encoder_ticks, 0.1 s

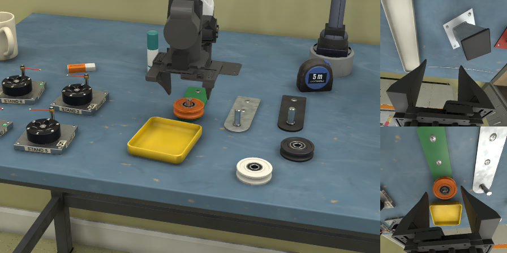R joints 7 6 115 60 91 6, 302 -266 52, 0 -1 -100, -1 100 -1, 75. L joints 1 20 81 75 90 -2, 396 295 115, 6 0 -100, 6 100 1, 75. Camera 1391 -26 594, -85 -19 -49, -22 98 2
2130,2112,3352,2726,3079,2121,75,2062,2281,2970,2899,3074,2024,75

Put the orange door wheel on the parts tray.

2130,2124,3383,2685,3079,2124,75,2062,2281,2970,2899,3074,2024,75
